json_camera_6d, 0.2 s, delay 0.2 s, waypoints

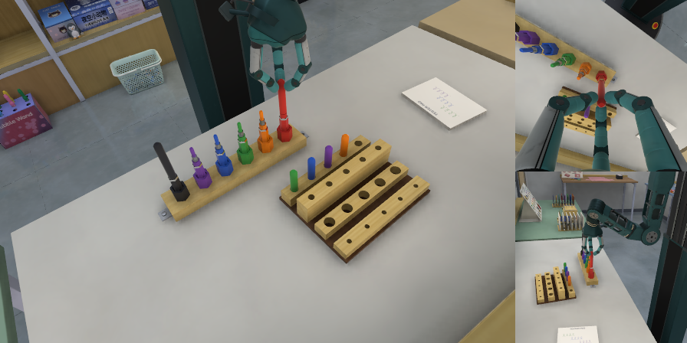R 43 -165 619, 11 63 77, 84 -48 27, 13, tips 0 -14 152, 13 8 152, -13 7 152. Camera 546, -11 -63 -77
{"arm": {"position": [0.043, -0.165, 0.619], "rotation": [-0.537, -0.609, 0.584, 0.836, -0.477, 0.272], "gripper": 0.013, "thumb": [0.000, -0.014, 0.152], "index": [0.013, 0.008, 0.152], "middle": [-0.013, 0.007, 0.152]}}

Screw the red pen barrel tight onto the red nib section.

{"arm": {"position": [0.042, -0.166, 0.619], "rotation": [-0.851, -0.338, 0.403, 0.514, -0.697, 0.501], "gripper": 0.021, "thumb": [0.000, -0.019, 0.153], "index": [0.016, 0.010, 0.153], "middle": [-0.015, 0.009, 0.152]}}
